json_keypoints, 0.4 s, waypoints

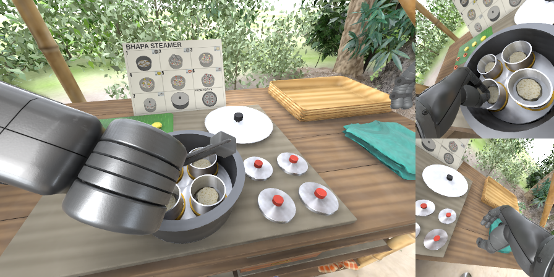R 455 -326 242, -1 0 -100, 100 0 -1, 33, tips 15 23 124, 23 71 125, 7 71 125, -10 40 66, -21 39 59. L 368 115 80, 0 0 -100, -84 -54 0, 0, tips 14 -40 124, 17 -50 125, 6 -44 64, -10 -42 57, -22 -42 52. Base. Camera 192 4 380, 77 6 -63, 6 -100 -1
{"right": {"points": [456.4, -325.6, 362.3, 428.9, -325.6, 242.6, 481.7, -325.6, 242.1], "thumb": [15.0, 23.0, 124.0], "index": [23.4, 70.7, 125.1], "middle": [6.5, 70.9, 124.9], "ring": [-9.7, 40.1, 66.3], "little": [-20.9, 38.8, 59.4]}, "left": {"points": [367.8, 114.9, 200.2, 359.7, 109.7, 80.2, 376.5, 120.6, 80.2], "thumb": [14.4, -40.3, 124.2], "index": [16.8, -50.0, 125.2], "middle": [6.5, -44.3, 63.9], "ring": [-10.1, -42.4, 57.3], "little": [-21.6, -41.5, 51.9]}, "base": [0.0, 0.0, 0.000]}

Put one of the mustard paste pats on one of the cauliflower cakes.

{"right": {"points": [456.7, -325.7, 362.1, 428.9, -325.8, 242.4, 482.2, -325.8, 241.8], "thumb": [15.1, 22.4, 124.1], "index": [23.4, 70.9, 125.2], "middle": [6.5, 71.1, 124.9], "ring": [-9.8, 40.1, 66.5], "little": [-21.5, 38.8, 59.0]}, "left": {"points": [359.1, 130.7, 226.1, 351.0, 125.3, 106.1, 367.7, 136.2, 106.1], "thumb": [15.4, -47.3, 121.3], "index": [17.8, -43.0, 122.2], "middle": [6.5, -45.1, 62.9], "ring": [-10.0, -43.8, 54.4], "little": [-21.6, -42.4, 50.3]}, "base": [-0.1, 0.1, 0.001]}
